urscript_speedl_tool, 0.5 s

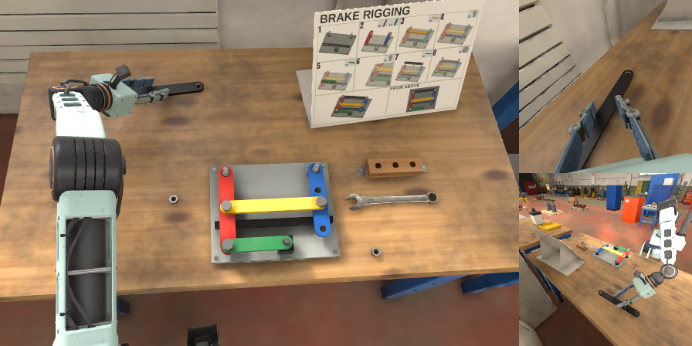R -234 932 655, 47 64 61, 79 1 -62, 45. Base. Camera 1812, 5 91 40, 100 -5 0

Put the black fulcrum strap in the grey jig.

speedl(in_tool([0.002, 0.006, 0.001, 0.50, 0.00, -0.42]), a=5)
rq_move(173)
set_base([0.000, 0.000, 0.000])
